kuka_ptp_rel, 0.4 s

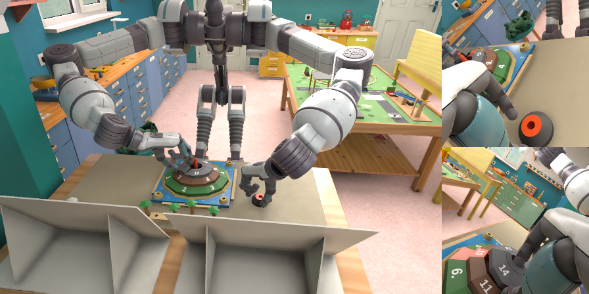R joints 109 45 -96 93 144 -56 -86, 660 -46 97, -12 37 -92, -28 88 39, 17, tips 22 33 153, 23 86 155, 9 56 79. L joints 113 41 -99 74 127 -82 -104, 740 210 48, -2 -2 -100, 65 76 -3, 25, tips 22 -27 153, 22 -89 155, 9 -54 92. Torso joints 397. Base. Camera 1430 183 648, -85 -10 -52, -12 99 0

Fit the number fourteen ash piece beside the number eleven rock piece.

R: PTP_REL {A1 -0.06, A2 -0.04, A3 0.03, A4 -0.11, A5 0.00, A6 -0.05, A7 -0.06}
R: GRIP(24.8)
R: SET_thumb({thumb_x 0.1, thumb_y -5.2, thumb_z -0.1})
R: SET_index({index_x -0.2, index_y 4.3, index_z 0.2})
L: PTP_REL {A1 -0.78, A2 -0.16, A3 0.20, A4 -0.30, A5 -0.53, A6 0.55, A7 -0.46}
L: GRIP(24.0)
